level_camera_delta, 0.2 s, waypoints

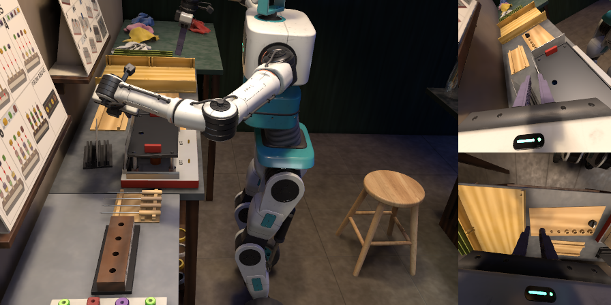R -170 593 1814, -21 98 0, 0 0 -100, 26. L -286 623 1268, -5 63 78, 96 23 -13, 19. Base. Camera 806, 3 51 86, 100 -7 0

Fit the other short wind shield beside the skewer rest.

R500500500 L493498496495525529494 B500500500
